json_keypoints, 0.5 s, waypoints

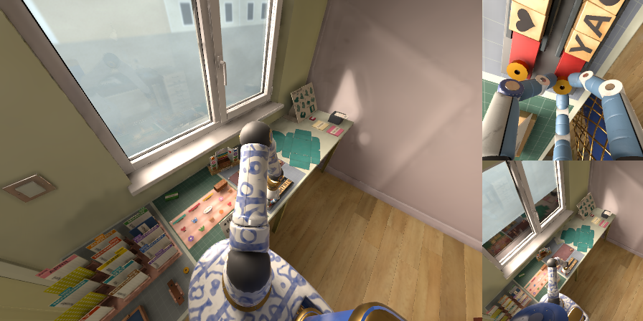R 230 -379 792, 0 0 -100, -99 13 0, 18, tips 0 -17 146, 14 8 146, -15 9 146. Base. Head -46 44. Camera -3 91 1609, 50 -52 -69, -72 -69 0
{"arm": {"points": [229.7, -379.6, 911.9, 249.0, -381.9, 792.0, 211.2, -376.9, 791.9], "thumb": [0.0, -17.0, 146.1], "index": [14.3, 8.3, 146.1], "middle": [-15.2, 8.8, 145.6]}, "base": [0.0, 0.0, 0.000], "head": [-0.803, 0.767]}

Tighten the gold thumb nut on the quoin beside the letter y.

{"arm": {"points": [228.6, -378.1, 912.7, 240.7, -381.0, 792.7, 218.4, -373.6, 792.6], "thumb": [0.0, -3.7, 139.3], "index": [-2.9, -0.5, 136.1], "middle": [-0.7, -1.3, 136.7]}, "base": [0.0, 0.1, 0.000]}
